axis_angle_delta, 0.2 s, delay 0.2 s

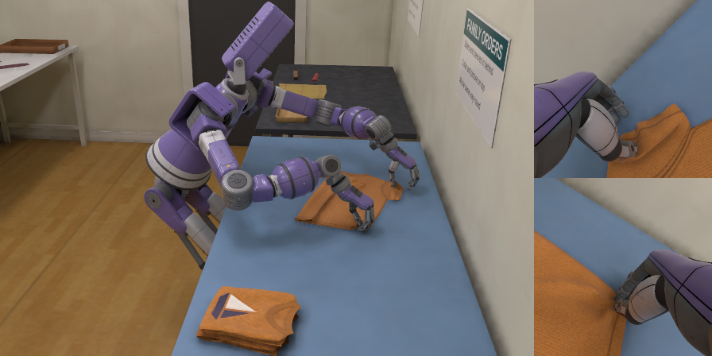R 618 -198 816, 5 0 -100, 100 0 5, 0, tips 17 48 121, 21 57 126, 5 52 124, -13 49 122. L 697 108 832, -1 0 -100, -100 0 1, 38, tips 15 -20 124, 21 -73 125, 4 -73 125, -12 -74 121. Base. Camera 913 -1797 1720, -33 85 -42, 93 36 0

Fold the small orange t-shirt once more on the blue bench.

right position: 0.0 0.0 -0.1; rotation: -0.05 0.85 0.52 0.2; thumb: 0.3 3.0 -1.9; index: -0.1 -2.6 -1.2; middle: 0.0 -0.9 -0.6; ring: 0.0 0.0 0.0
left position: -0.4 0.3 1.1; rotation: -0.20 0.98 0.00 2.2; gripper: 3.7; thumb: 0.0 -0.1 0.0; index: 0.0 0.0 0.0; middle: 0.0 0.0 0.0; ring: 0.0 0.0 0.0
base: 0.0 0.0 0.0
